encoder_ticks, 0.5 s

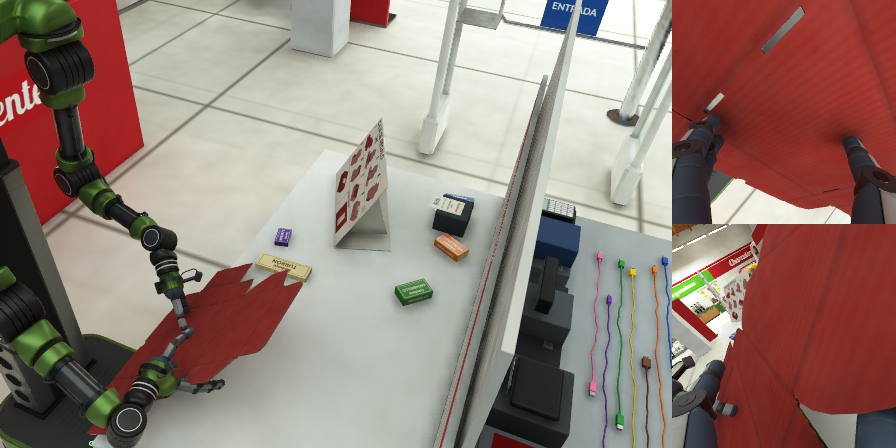R joints 10 28 42 84 -112 7, 622 -83 130, 39 88 -27, 80 -47 -38, 126, tips 0 -75 145, 12 75 146, -12 74 147. L joints -13 -17 104 48 -37 117, 457 62 26, 34 -21 -91, 60 -70 39, 126, tips 0 75 145, 12 -75 146, -12 -74 146. Torso joints 686. Base. Camera 1170 -736 1261, -26 72 -65, 92 38 6
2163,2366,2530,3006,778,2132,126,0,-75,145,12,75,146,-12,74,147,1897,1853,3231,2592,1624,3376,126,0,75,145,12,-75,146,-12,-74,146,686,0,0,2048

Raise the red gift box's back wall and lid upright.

2146,2350,2565,2745,803,1812,126,0,-75,145,12,73,146,-12,73,147,1935,1977,3163,2493,1393,3595,117,0,70,147,12,-61,150,-12,-74,146,686,0,0,2048
